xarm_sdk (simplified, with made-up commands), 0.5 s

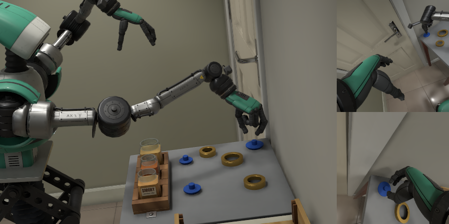R 738 -140 968, 0 -1 -100, 88 -47 1, 24, tips 15 27 124, 24 67 125, 6 67 125, -10 40 66, -21 39 60. L 424 170 1220, 0 0 -100, -100 0 0, 96, tips 15 12 123, 21 -106 124, 4 -106 125, -13 -107 122, -28 -104 102. Base. Camera 451 -1587 1623, 3 93 -36, 99 -8 -14
right.set_servo_cartesian([738.0, -139.9, 967.9, 179.7, 0.5, 61.8])
right.set_gripper_position(214)
right.move_thumb(15.3, 27.5, 124.0)
right.move_index(23.5, 66.7, 125.3)
right.move_middle(6.4, 66.5, 125.5)
right.move_ring(-9.7, 40.3, 66.2)
right.move_little(-21.5, 39.0, 59.9)
left.set_servo_cartesian([424.3, 169.8, 1220.1, 180.0, 0.0, -90.0])
left.set_gripper_position(850)
left.move_thumb(15.1, 12.0, 123.1)
left.move_index(21.1, -105.7, 124.2)
left.move_middle(4.0, -106.2, 125.3)
left.move_ring(-12.5, -106.9, 121.5)
left.move_little(-28.1, -104.4, 102.2)
base.move(0.0, 0.0, 0.0)

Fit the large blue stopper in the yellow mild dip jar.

right.set_servo_cartesian([740.2, -139.7, 962.1, 179.5, 0.1, 61.8])
right.set_gripper_position(217)
right.move_thumb(15.5, 27.4, 124.0)
right.move_index(23.5, 66.9, 125.4)
right.move_middle(6.1, 67.0, 124.8)
right.move_ring(-10.5, 40.3, 65.7)
right.move_little(-21.1, 39.8, 59.4)
left.set_servo_cartesian([424.1, 169.0, 1220.3, 180.0, 0.0, -90.0])
